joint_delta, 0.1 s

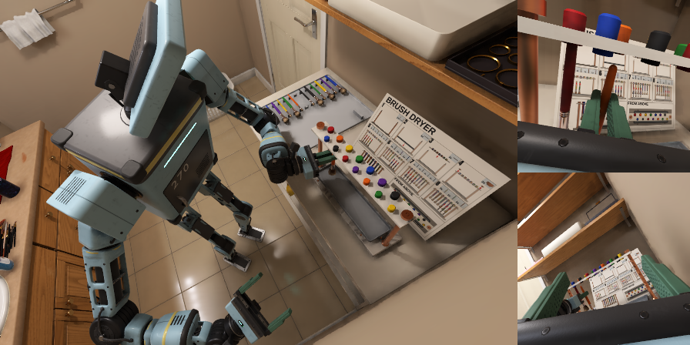R joints 29 50 -28 95 7 46 -111, 506 -249 222, 51 73 45, 86 -41 -31, 99. L joints 43 26 -53 112 -54 -96 -105, 525 248 180, 81 59 0, 59 -81 0, 11. Torso joints 475. Base. Camera 632 -273 906, -38 42 -82, 89 41 -20

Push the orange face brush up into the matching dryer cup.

R499500500500500500500500 L506507511488516518508489 B500500500
